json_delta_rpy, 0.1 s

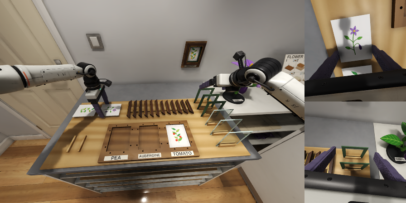R 637 -313 172, 70 1 -72, 1 -100 0, 116. L 574 322 33, 0 0 -100, -100 -10 0, 99. Base. Head 3 43. Camera 153 4 501, 73 3 -68, 4 -100 0

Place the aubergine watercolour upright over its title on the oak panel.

{"left": {"position": {"x": 0.0, "y": 0.1, "z": 2.4}, "grip": 0.73}}
